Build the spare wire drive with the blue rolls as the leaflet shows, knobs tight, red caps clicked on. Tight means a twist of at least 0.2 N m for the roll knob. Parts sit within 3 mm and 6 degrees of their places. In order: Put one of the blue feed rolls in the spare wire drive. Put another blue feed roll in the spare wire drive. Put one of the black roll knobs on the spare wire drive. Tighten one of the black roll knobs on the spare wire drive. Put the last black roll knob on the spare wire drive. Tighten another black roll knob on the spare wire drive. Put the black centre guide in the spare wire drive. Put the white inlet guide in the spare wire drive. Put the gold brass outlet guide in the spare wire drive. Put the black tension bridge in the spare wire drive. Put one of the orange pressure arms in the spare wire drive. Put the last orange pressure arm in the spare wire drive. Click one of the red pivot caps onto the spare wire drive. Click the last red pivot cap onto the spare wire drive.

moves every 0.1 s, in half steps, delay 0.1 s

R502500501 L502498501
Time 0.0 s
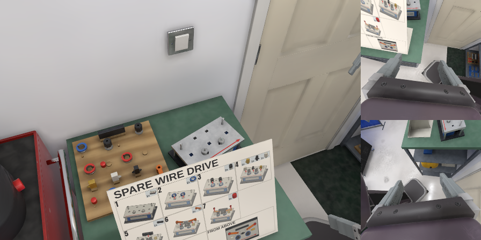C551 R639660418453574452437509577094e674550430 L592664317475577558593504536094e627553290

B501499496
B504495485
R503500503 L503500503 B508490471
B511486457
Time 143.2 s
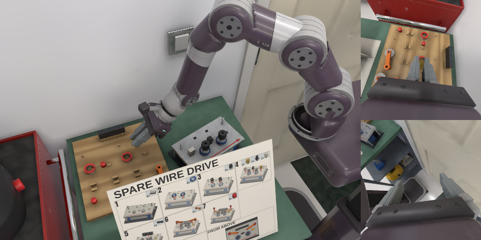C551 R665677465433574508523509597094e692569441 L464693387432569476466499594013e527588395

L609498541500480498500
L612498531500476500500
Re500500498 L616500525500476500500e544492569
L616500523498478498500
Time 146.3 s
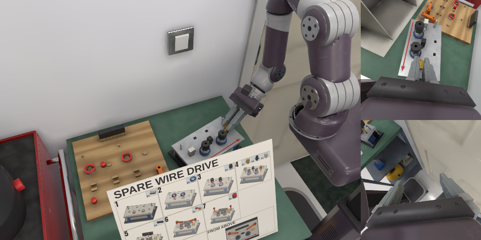C551 R665677466433574508523510597094e692569440 L535698404443570457440500580013e566589435

L500506498
L500506498
L500506498
L500508498
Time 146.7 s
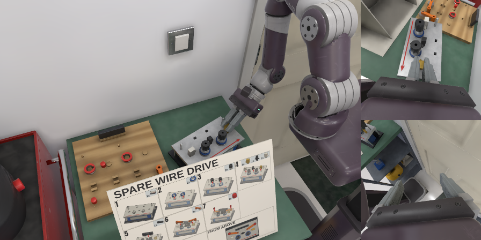C551 R665677466433574508523510597094e692569440 L535700403442570457440500580013e566591436

L500508498
L502506498
hold
hold
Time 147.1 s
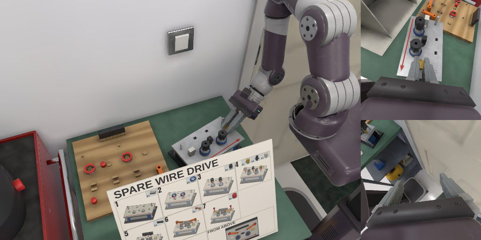C551 R665677466433574508523510597094e692569440 L535701403442569457440500580013e566592437

L500498498500500500500
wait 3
L500500498500500500510
L500500498500500500509
hold
hold
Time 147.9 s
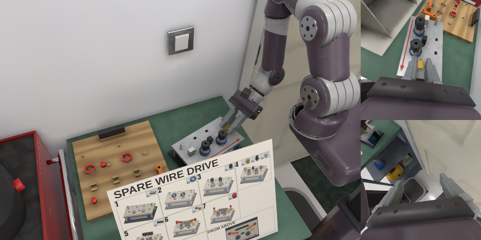C551 R665677466433574508523510597094e692569440 L535701403442569457440500580022e566592437

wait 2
L500482498
L500464500
L500446498
L496440498500502500500
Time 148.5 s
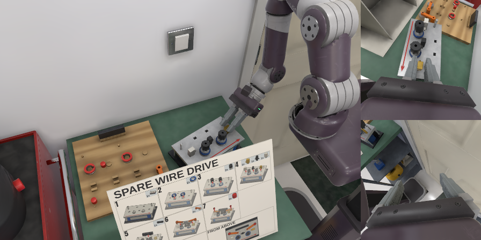C551 R665677466433574508523510597094e692569440 L535697404442569457440500580022e567588435

L476458498
L452482499500504502500
L420496503500508502500
L392498505502510502511
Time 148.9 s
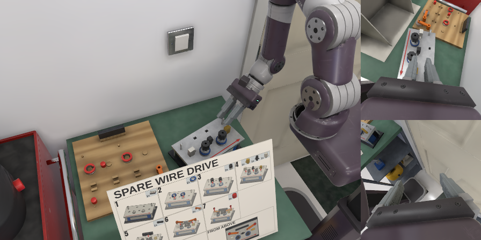C551 R665677465433574508523510597094e692569440 L528688404441569459443499582022e561579425

L378500504502510504500
L370498504502510504500
L368498506502512504500
L370498506502512504500
